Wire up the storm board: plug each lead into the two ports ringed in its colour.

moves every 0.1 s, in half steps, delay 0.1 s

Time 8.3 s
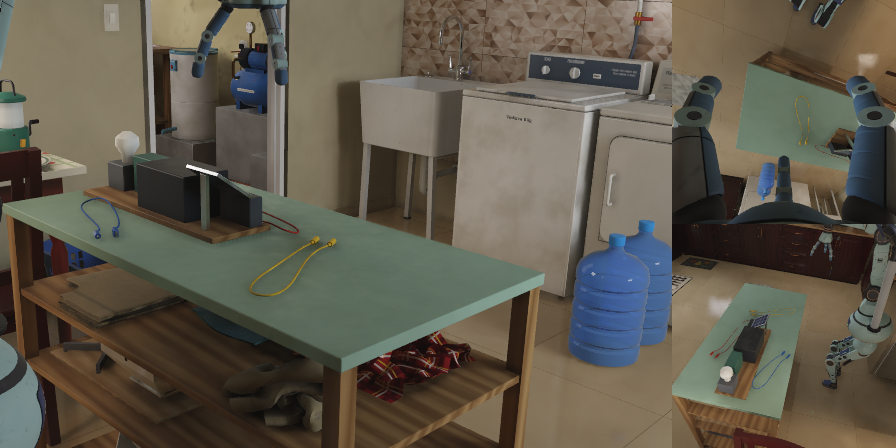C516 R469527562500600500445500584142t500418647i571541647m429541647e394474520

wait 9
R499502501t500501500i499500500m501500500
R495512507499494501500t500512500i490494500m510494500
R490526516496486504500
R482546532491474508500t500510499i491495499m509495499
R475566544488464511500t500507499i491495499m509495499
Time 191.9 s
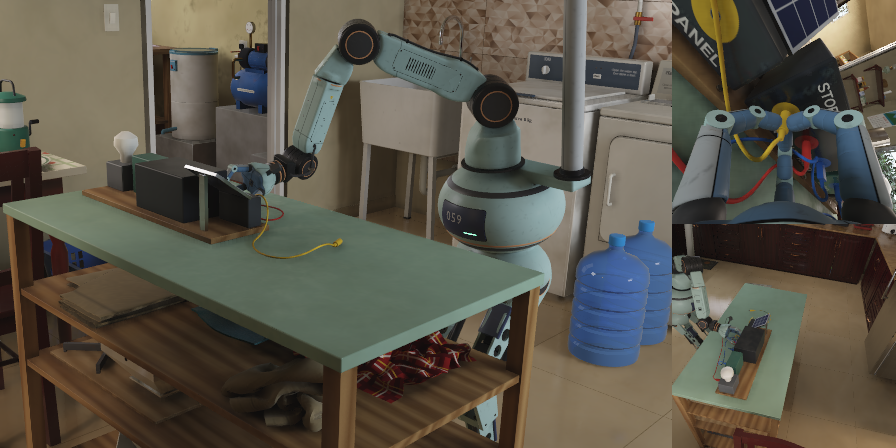C516 R434622742428520434434451557008t500489632i510506630m490507632e514530776

hold
R492498491
R495500494
R499500499
R501500501
R501500501
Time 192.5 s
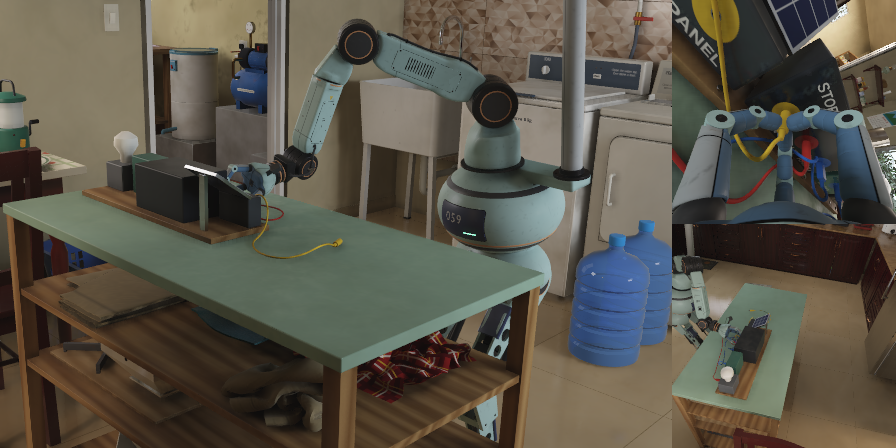C516 R434622742428520434434451557008t500489632i510506630m490507632e514530776

Rt500521482i477486477m526483472
Rt500518486i481488482m523485478
Rt500516487i482489484m521486480
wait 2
R501500501
R503500503
Rt500518486i481489482m523485478
Rt500520484i478487479m525484475
Rt500521482i476486475m527483471
Rt500522480i475485473m528482469
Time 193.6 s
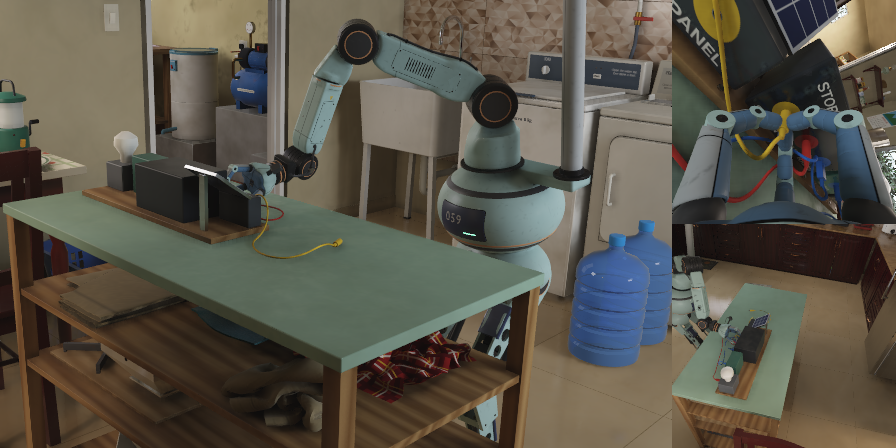C516 R434622742428519433434451557008t500489633i510506631m490507633e514530777

Rt500520483i478487477m525484473
Rt500509492i488493489m513490487
Rt500494499i503501499m497500497
Rt500489501i509505501m491504500
Rt500489501i510506502m489504501
Rt500493500m491504501
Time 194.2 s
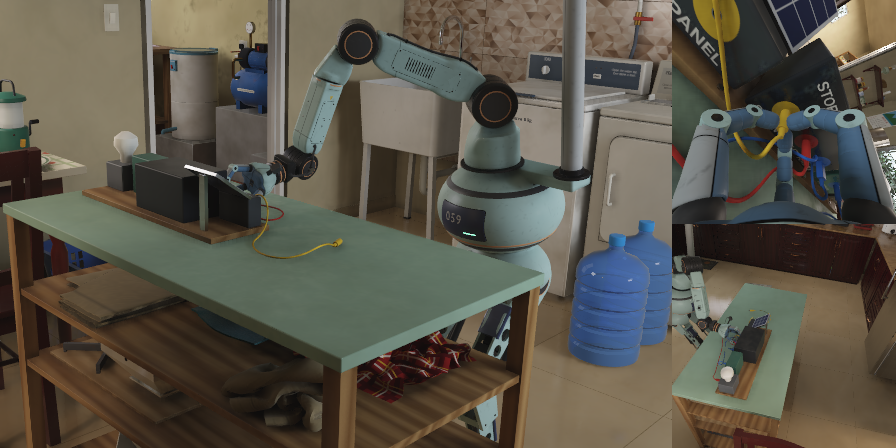C516 R434622743428519433434451557011t500486632i511506630m489508631e514530777

Rt500498500i503502501
hold
R500496500t500501500m499501501
R501486501
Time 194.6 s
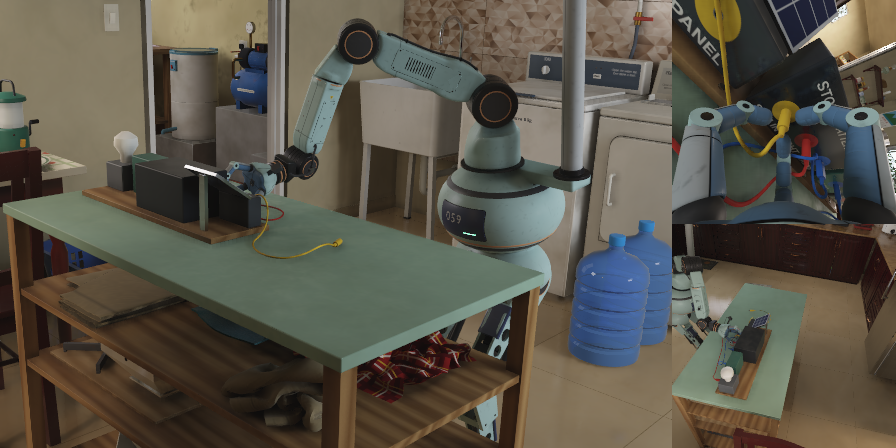C516 R435622743428520433434450557030t500477633i520511633m479511632e514530777

R504472504m500500501
R505458506501498499500m501500500
R509446510508496491500m502500500
R516440515515496481500m503501500
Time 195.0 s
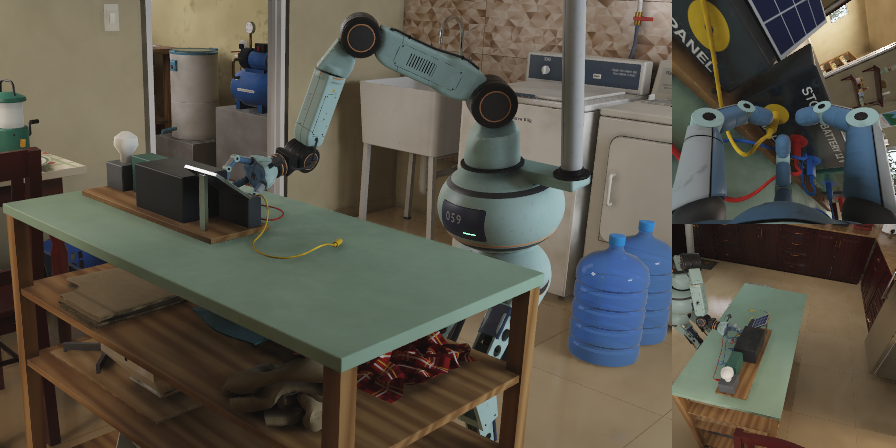C516 R436616743428520433434451556030t500478633i520511633m478511633e517525777

R524436521526494469500
R532442527536492460500m501500500
R532446536542494457500
R526452541541500461500
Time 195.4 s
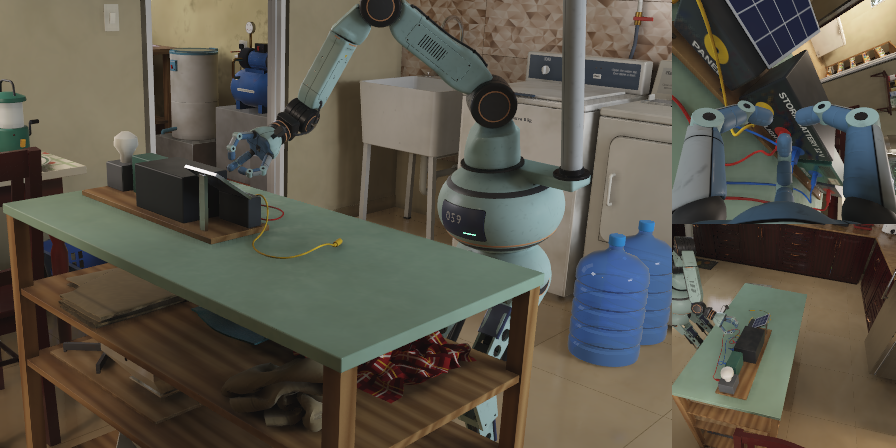C516 R441604748439546436421457545029t500478633i520511633m481512633e530505778

R515462535533502471500
R506472524524502482500
R502486514513500491500
R501496504504500496500
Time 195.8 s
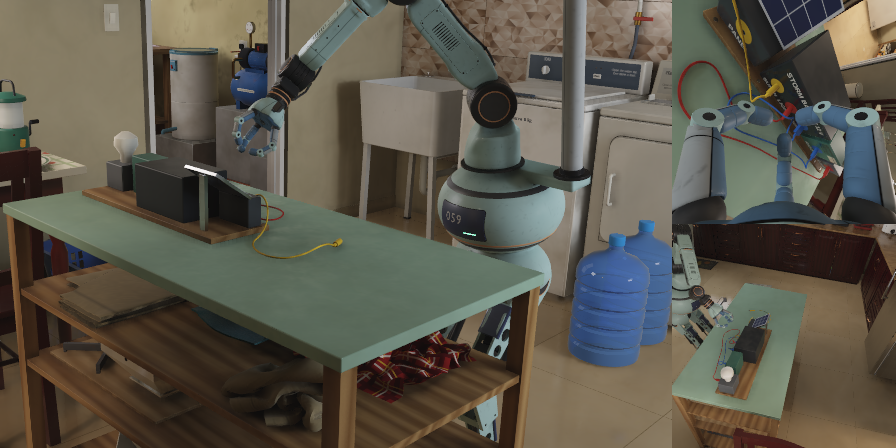C516 R445597755451571450413465536029t500478633i520511633m481512633e541494777

R501500501
R500500500
hold
hold
hold
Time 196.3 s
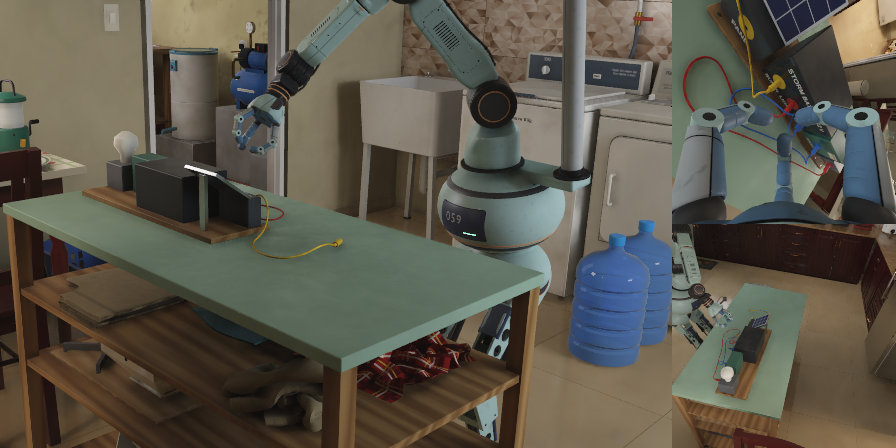C516 R446596756452574452413466535029t500478633i520511633m481512633e541493777

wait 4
R510502494503490500500t500501499i498499499m503498498
R521506487508478501500t500506497i492495495m509494495
R534510478513464502500t500502499i496498498m504497498
R549514470514450504500t500507497i491495495m508495495
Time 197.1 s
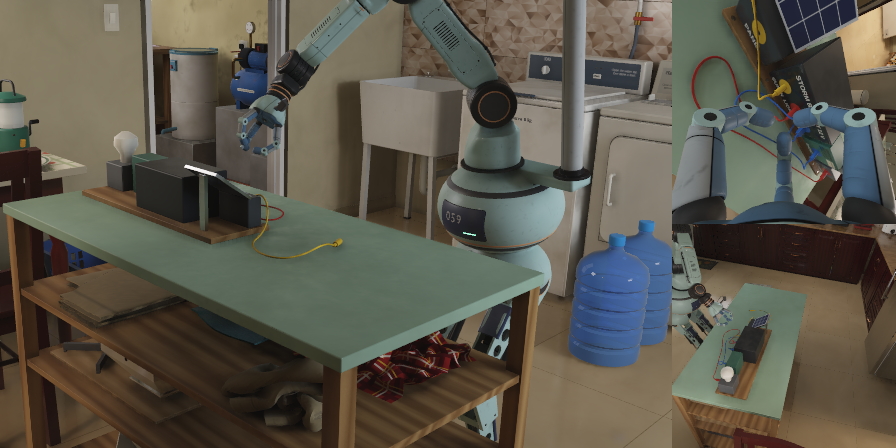C516 R449597754458576450409465523020t500481631i515509630m486508630e541493777

R562520464515436502500t500499502i503502503m496502503
R569522457517424504500t500498502
R571524453517418504500
R568524450514418504500
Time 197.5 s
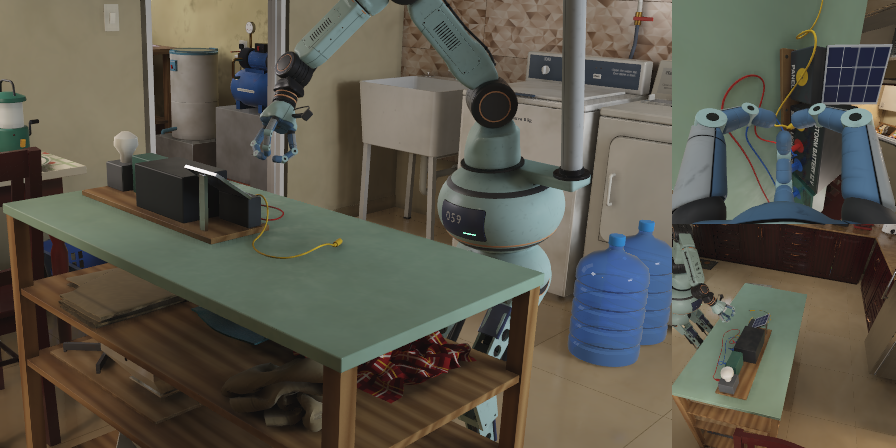C516 R463601746482581444412461472021t500481632i516509632m484509632e541494775

R563524450511418504500
R558524448510416502500
R553522445510416502500
R550522442507416502500
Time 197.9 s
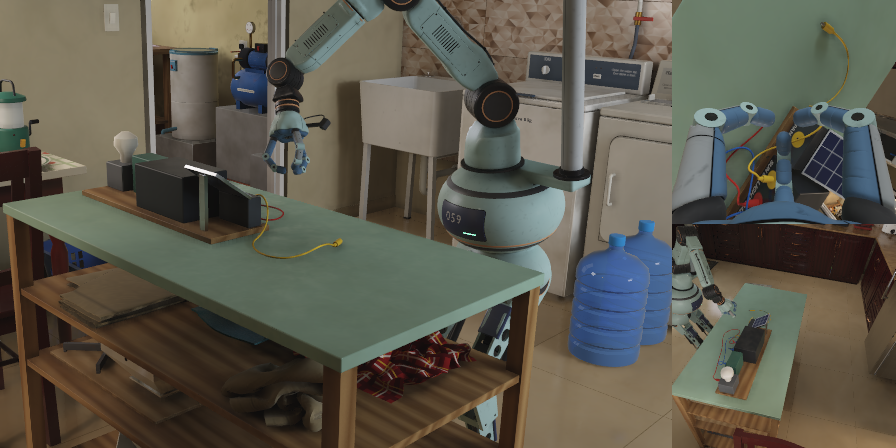C516 R478606735514586451448464423024t500480633i517510633m483510633e538497769

R546524440506418500500
R545524439506418500500
R541522437503418500500
R538522434503418500500
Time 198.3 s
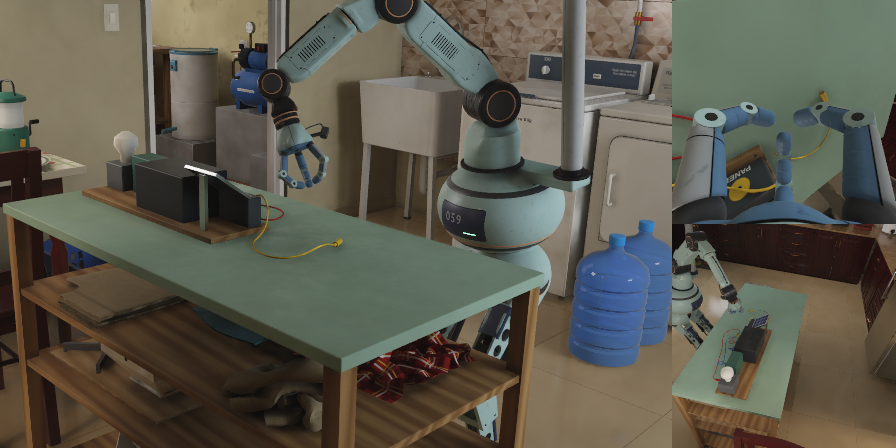C516 R489611722539588472505468406024t500480633i517510633m483510633e534504759

R533524431504418499500
R530524428504416499500
R527526425504416499500
R523524423506420500500
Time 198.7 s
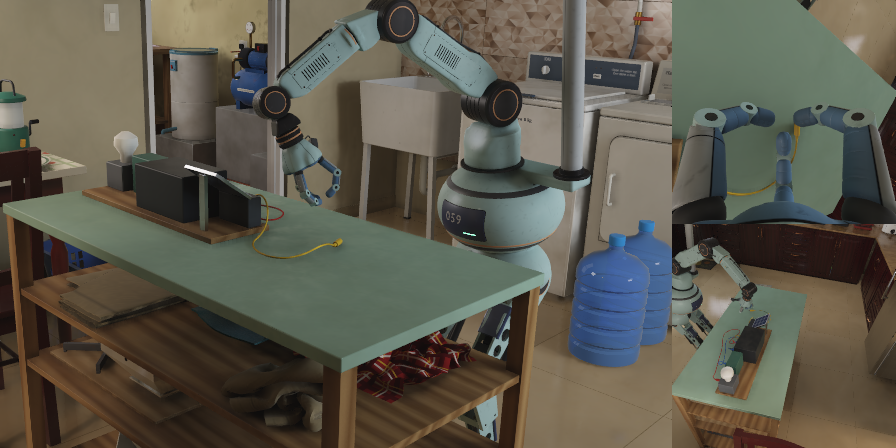C516 R496616710548588499555469422024t500480633i517510633m483510633e532515743

R520524420507420499500
R518524417508422501500
R516524422508428501500
R514520434508442501500
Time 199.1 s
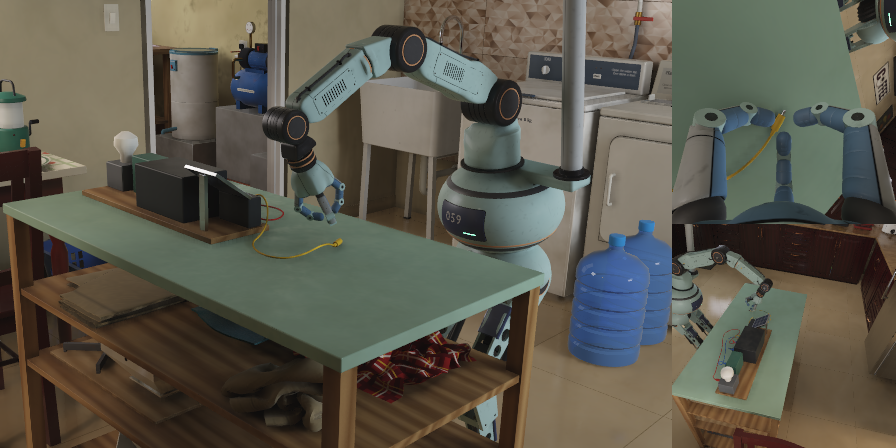C516 R500622691536586535592472473024t500480633i517510633m483510633e535530725

R510514454507460502500
R505508469504474502500
R502504485501486501500
hold
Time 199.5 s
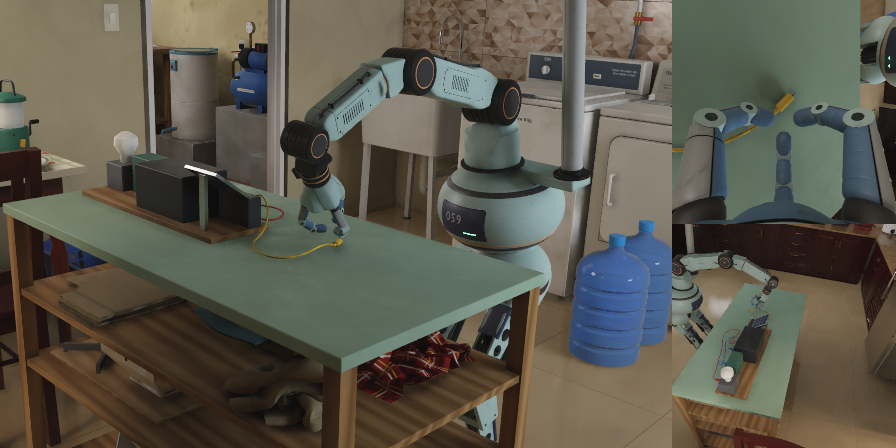C516 R501624682524585548596473498024t500480633i517510633m483510633e540541714

hold
R500500500
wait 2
R502508506500498500500
R506516513500494500500
